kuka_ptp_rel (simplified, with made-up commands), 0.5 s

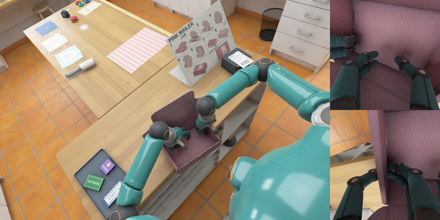R joints 81 46 -64 117 72 -100 6, 409 -102 868, 9 -11 -99, 20 98 -9, 4, tips 0 -11 144, 12 10 143, -12 10 145. L joints 73 44 -51 108 79 -83 -19, 439 24 883, -1 -36 -93, 2 93 -36, 37, tips 0 31 147, 12 -23 147, -12 -22 147. Torso joints 452. Base. Camera 126 224 1697, 51 -26 -82, -66 -73 -18

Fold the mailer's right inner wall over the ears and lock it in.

R: PTP_REL {A1 1.29, A2 -0.76, A3 -0.10, A4 -6.26, A5 -0.01, A6 1.54, A7 -7.74}
R: GRIP(0.0)
L: PTP_REL {A1 5.16, A2 6.79, A3 7.89, A4 0.83, A5 10.95, A6 -7.39, A7 -1.53}
L: GRIP(80.0)
L: SET_thumb({thumb_x 0.0, thumb_y 8.0, thumb_z -1.0})
L: SET_index({index_x 0.0, index_y -18.4, index_z 0.1})
L: SET_middle({middle_x 0.0, middle_y -18.5, middle_z 0.1})
